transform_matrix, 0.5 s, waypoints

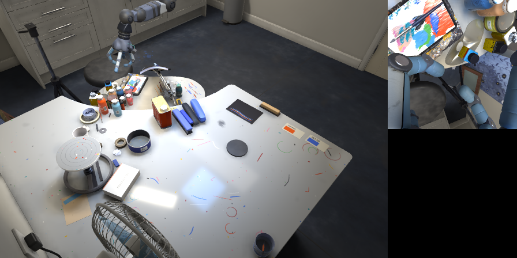R 441 -15 120, 37 -2 -93, 62 -74 26, 36, tips 0 -26 133, 113 0 130, 0 26 132, -111 0 132. Base. Camera 1093 1070 953, -51 -44 -74, -66 75 1
matrix: 0.693 0.616 0.375 0.441 0.670 -0.743 -0.017 -0.015 0.268 0.263 -0.927 0.120; gripper: 0.036; thumb: 0.000 -0.026 0.133; index: 0.113 0.000 0.130; middle: 0.000 0.026 0.132; ring: -0.111 0.000 0.132
base: 0.000 0.000 0.000

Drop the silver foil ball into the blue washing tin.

matrix: 0.875 0.484 0.018 0.436 0.484 -0.875 -0.001 -0.015 0.015 0.009 -1.000 0.039; index: 0.115 0.000 0.129; middle: 0.000 0.026 0.133; ring: -0.115 0.000 0.128
